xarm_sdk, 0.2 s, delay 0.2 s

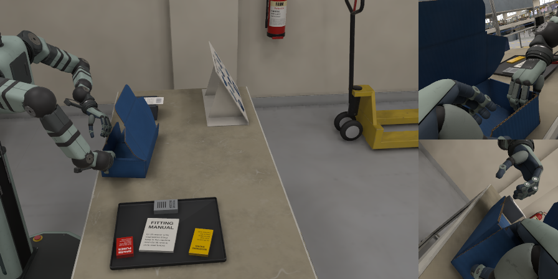R 438 -139 36, -3 32 -95, -5 95 32, 12, tips 12 29 103, 17 54 105, 3 54 104, -10 54 102. L 384 -19 119, 2 -65 -76, -93 27 -25, 35, tips 12 -15 105, 18 -63 105, 3 -63 105, -11 -63 102. Base. Camera 864 -1530 975, -3 86 -50, 100 2 -1
right.set_servo_cartesian([437.6, -138.6, 35.5, 161.4, -0.5, -176.7])
right.set_gripper_position(130)
right.move_thumb(12.2, 29.3, 103.0)
right.move_index(17.3, 54.4, 104.7)
right.move_middle(2.8, 54.1, 104.2)
right.move_ring(-9.7, 53.6, 101.9)
left.set_servo_cartesian([383.6, -18.6, 119.3, -161.7, -36.9, -117.3])
left.set_gripper_position(371)
left.move_thumb(12.2, -15.1, 104.5)
left.move_index(18.0, -62.8, 105.2)
left.move_middle(3.5, -62.9, 105.4)
left.move_ring(-10.7, -63.5, 102.2)
base.move(0.0, 0.0, 0.0)

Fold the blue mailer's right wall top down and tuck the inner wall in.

right.set_servo_cartesian([437.5, -138.6, 35.6, 161.1, -0.4, -176.8])
right.set_gripper_position(5)
right.move_thumb(18.2, 61.2, 85.0)
right.move_index(16.8, 31.0, 93.6)
right.move_middle(3.9, 45.6, 99.6)
right.move_ring(-9.3, 48.4, 100.1)
left.set_servo_cartesian([398.0, -0.8, 117.6, -189.4, -48.6, -98.6])
left.set_gripper_position(372)
left.move_thumb(12.2, -14.9, 104.7)
left.move_middle(3.5, -62.3, 104.8)
left.move_ring(-10.8, -63.6, 102.2)
base.move(0.0, 0.1, 0.0)
